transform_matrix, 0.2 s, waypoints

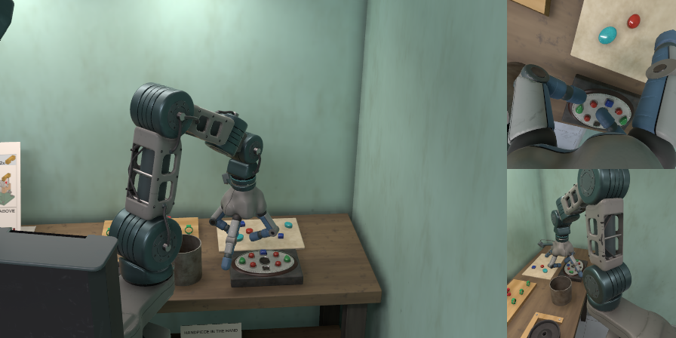R 493 -201 55, 4 -1 -100, -19 -98 0, 27, tips 0 -23 127, 122 0 140, 0 23 127, -122 0 140. Base. Camera -1012 -436 951, 90 13 -42, 14 -99 1
matrix: 0.980 -0.193 0.038 0.493 -0.193 -0.981 -0.007 -0.201 0.038 -0.001 -0.999 0.055; gripper: 0.027; thumb: 0.000 -0.023 0.127; index: 0.122 0.000 0.140; middle: 0.000 0.023 0.127; ring: -0.122 0.000 0.140
base: 0.000 0.000 0.000

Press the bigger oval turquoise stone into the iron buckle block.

matrix: 0.944 -0.328 0.032 0.542 -0.328 -0.945 -0.014 -0.192 0.035 0.002 -0.999 0.056; index: 0.124 0.000 0.138; ring: -0.123 0.000 0.139
